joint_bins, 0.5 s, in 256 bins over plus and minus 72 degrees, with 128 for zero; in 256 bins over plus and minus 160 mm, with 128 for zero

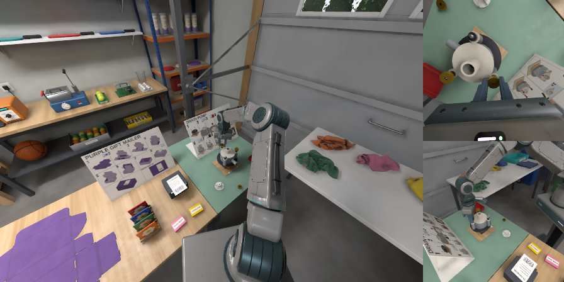R joints 27 55 36 80 -35 56 -143, 664 -61 156, 0 1 -100, 35 94 1, 24. Torso joints 604. Base. Camera 5 135 821, 72 -13 -68, -18 -98 0

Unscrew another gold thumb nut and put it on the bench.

127 127 126 128 131 127 138 90 128 128 128 128
